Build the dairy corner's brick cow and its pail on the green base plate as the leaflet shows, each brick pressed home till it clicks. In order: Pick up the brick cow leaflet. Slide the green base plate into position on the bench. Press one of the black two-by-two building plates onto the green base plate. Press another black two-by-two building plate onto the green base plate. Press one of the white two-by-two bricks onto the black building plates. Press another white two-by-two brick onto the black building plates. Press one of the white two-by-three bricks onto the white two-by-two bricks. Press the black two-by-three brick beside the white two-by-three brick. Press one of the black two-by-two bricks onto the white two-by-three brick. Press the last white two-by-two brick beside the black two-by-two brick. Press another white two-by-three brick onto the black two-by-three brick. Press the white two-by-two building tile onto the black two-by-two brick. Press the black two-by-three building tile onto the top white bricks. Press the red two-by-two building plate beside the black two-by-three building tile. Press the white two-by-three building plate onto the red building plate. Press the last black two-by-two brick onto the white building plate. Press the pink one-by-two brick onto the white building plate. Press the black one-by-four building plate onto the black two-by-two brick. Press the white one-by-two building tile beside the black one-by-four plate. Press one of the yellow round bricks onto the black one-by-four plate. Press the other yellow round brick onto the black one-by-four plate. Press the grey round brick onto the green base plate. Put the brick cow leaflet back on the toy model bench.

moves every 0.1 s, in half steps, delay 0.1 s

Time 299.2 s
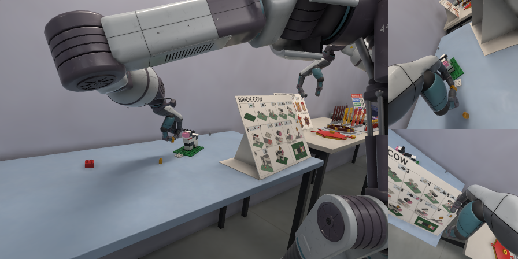C514 R644515549515598484436522574044t521526653i530590655m505591654e751489488 L481576499502600503454504411002t524460632i527430635m508444579e450499367

L545470579e469480585
L541474575e470474586
L538480567e477478582
L532478558501500501500e484484569
L527482550e494502557
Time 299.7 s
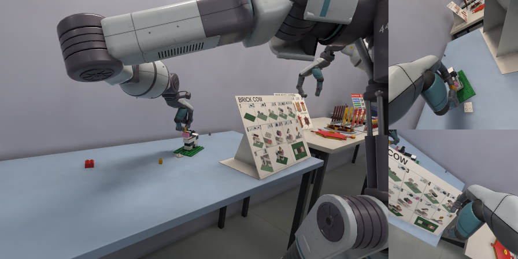C514 R644516549515598484436522574044t521526653i530590655m505591654e751489489 L493569519504600506457507410002t524459633i527430635m508444579e443495388

L524486547e510544541
L523492545t502490496i502510495m500500499e521572533
L518506535t502494498i501506497e523566525
L513516524t502495498i501505497
L506512511
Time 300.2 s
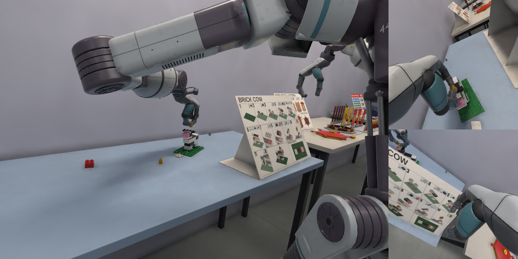C514 R644516549515598484436522574044t521526653i530590655m505591654e751489488 L499566532504600506457507410002t524460633i527430635m508444578e445505399

hold
hold
hold
L494506503497500503500
L489510503493500504500
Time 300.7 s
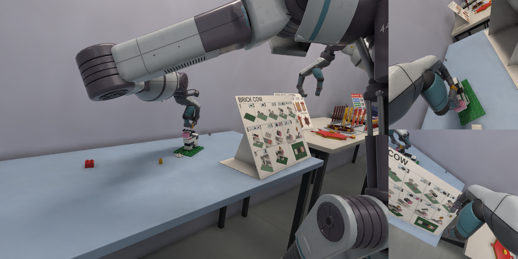C514 R644515549515598484436522574044t521526653i530590655m505591654e751489488 L500568533504600506457507410003t525460633i527429635m508444578e447507401

L492508503493500504500
hold
hold
hold
hold
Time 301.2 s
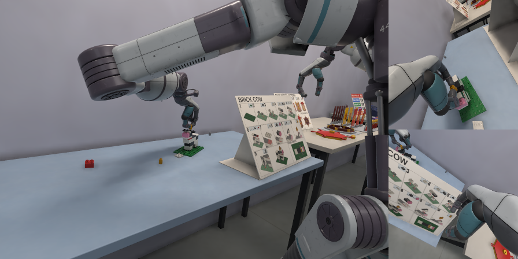C514 R644516549515598484436522574044t521526653i530590655m505591654e751489488 L499569534501600503456503410003t525460633i527429635m508444578e447507403

L501502496
L503504494
L503504497499500499500
L501504501
L499504504
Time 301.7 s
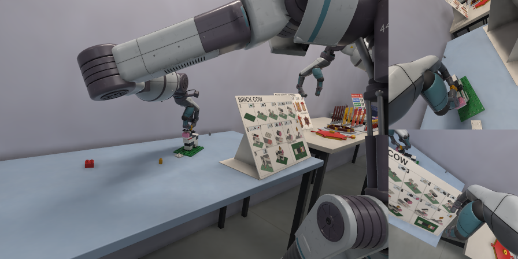C514 R644516549515598484436522574044t521526653i530590655m505591654e751489488 L499570533501600502456503410003t525460633i527429635m508444578e447507402

L499506504
L500508503
L500510500t501494498i501506497
L499512499t501492498i501507497
L499514499t501491497i502509496
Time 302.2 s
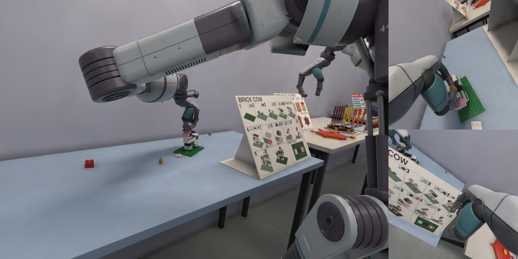C514 R644515549515598484436522574044t521526653i530590655m505591654e751489488 L499571533502600502456503410003t525460632i527430634m508444578e447508403

Lt501490497i502510496
Lt501488496i502511495
Lt502487495i502512494
hold
Lt502487496
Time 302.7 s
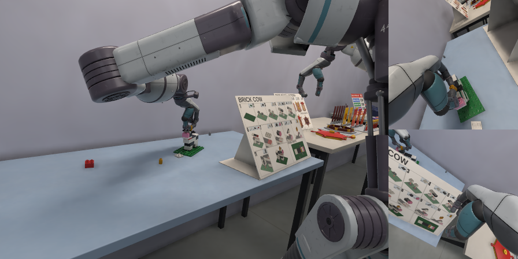C514 R644516549515598484436522574044t521526653i530590655m505591654e751489488 L499571533502600502456503410002t524460632i528430634m508444578e447509403

L500508500
L500504500
L500504500
L500504500
hold
